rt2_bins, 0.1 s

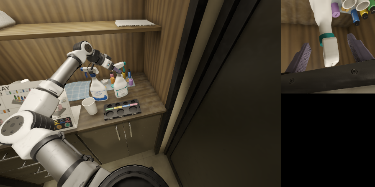R 878 54 315, 42 -53 -74, 79 62 0, 74. Base. Camera 253 -13 648, 74 -12 -67, -16 -99 0

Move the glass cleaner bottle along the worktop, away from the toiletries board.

0 131 125 124 128 128 128 84 128 128 128
